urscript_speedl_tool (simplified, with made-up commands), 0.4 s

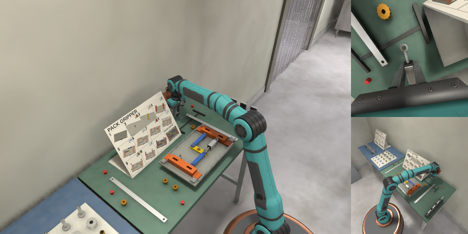R -14 1072 1350, 0 100 0, -80 0 -60, 22. Base. Camera 1130, -1 63 77, 100 2 0

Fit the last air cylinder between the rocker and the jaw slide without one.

speedl(in_tool([0.156, -0.029, -0.139, 0.00, 0.00, -0.02]), a=5)
rq_move(234)
set_base([0.000, 0.000, 0.000])
